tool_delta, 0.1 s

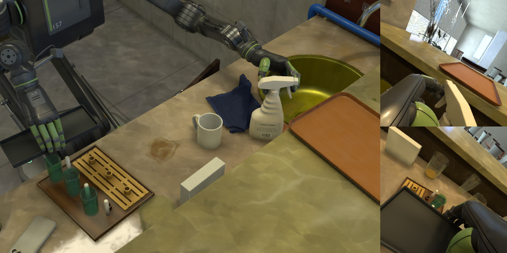R -335 984 936, -1 100 1, 59 1 -81, 95, tips 15 -11 123, 21 99 126, 4 97 125, -13 97 122, -28 95 107. L 276 966 1109, 8 37 -93, -98 19 -1, 62, tips 15 -8 125, 24 -84 125, 7 -85 125, -10 -40 66, -21 -39 60. Base. Camera 1153, 2 71 70, 100 -2 0

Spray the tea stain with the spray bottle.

R500500499500500500484t499514503i500494501m501491500r500498500l500498501 L500500500500500500497t500496500i500499500m499498500r500500500l501500500 B500500500
